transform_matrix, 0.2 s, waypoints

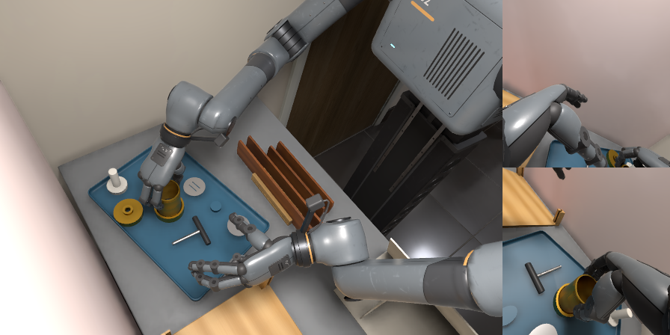R 611 -113 87, -1 -1 -100, 89 46 -1, 48, tips 15 13 123, 26 78 125, 6 76 124, -13 41 57. L 585 85 198, 47 -80 -37, -86 -51 1, 96, tips 17 13 122, 29 -106 123, 6 -107 125, -13 -40 67. Base. Camera 723 312 832, -35 -45 -82, -87 47 12
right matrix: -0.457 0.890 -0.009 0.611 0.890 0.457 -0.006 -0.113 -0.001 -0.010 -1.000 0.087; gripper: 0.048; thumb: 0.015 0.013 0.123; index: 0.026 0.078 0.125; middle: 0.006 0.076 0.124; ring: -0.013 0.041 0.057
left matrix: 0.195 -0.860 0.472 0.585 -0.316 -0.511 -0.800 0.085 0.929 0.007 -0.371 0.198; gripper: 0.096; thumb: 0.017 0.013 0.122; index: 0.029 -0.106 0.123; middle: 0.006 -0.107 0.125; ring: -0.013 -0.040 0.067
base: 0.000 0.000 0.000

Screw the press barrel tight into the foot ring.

right matrix: 0.073 0.997 -0.007 0.611 0.997 -0.073 -0.011 -0.113 -0.011 -0.006 -1.000 0.081; gripper: 0.033; thumb: 0.019 0.040 0.118; index: 0.025 0.063 0.122; middle: 0.006 0.063 0.120; ring: -0.013 0.041 0.058
left matrix: 0.197 -0.855 0.479 0.585 -0.315 -0.518 -0.795 0.086 0.928 0.005 -0.372 0.197
